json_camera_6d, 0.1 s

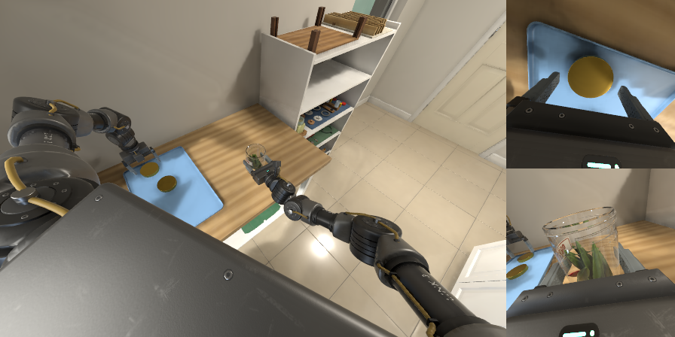R 5 -44 760, -53 -65 54, 85 -43 32, 82. L -539 -14 854, 0 59 80, 73 -55 40, 109. Base. Head 26 53. Camera 723, 0 -60 -80
{"right": {"position": [0.005, -0.044, 0.760], "rotation": [-0.026, -0.631, -0.775, 0.845, -0.428, 0.320], "gripper": 0.082}, "left": {"position": [-0.539, -0.014, 0.854], "rotation": [-0.681, -0.589, 0.436, 0.733, -0.547, 0.404], "gripper": 0.109}, "base": [0.000, 0.000, 0.000], "head": [0.449, 0.934]}

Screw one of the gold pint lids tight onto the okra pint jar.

{"right": {"position": [0.004, -0.044, 0.760], "rotation": [-0.025, -0.631, -0.775, 0.845, -0.428, 0.320], "gripper": 0.070}, "left": {"position": [-0.538, -0.001, 0.872], "rotation": [-0.654, -0.610, 0.447, 0.756, -0.525, 0.391], "gripper": 0.109}, "base": [0.000, 0.000, 0.000], "head": [0.448, 0.933]}
